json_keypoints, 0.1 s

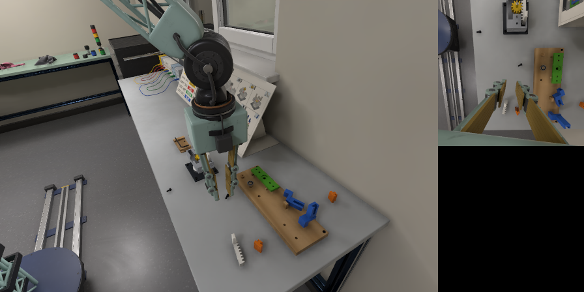R 857 -398 116, 0 1 -100, 99 -15 0, 30. Base. Camera 695 -780 557, 32 75 -58, 89 -45 -8
{"arm": {"points": [856.5, -398.8, 236.0, 832.0, -394.0, 116.0, 881.4, -401.2, 116.0]}, "base": [0.0, 0.0, 0.000]}

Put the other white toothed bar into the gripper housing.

{"arm": {"points": [845.4, -450.7, 233.0, 820.9, -445.7, 113.0, 869.9, -455.2, 113.0]}, "base": [0.0, -0.2, 0.000]}
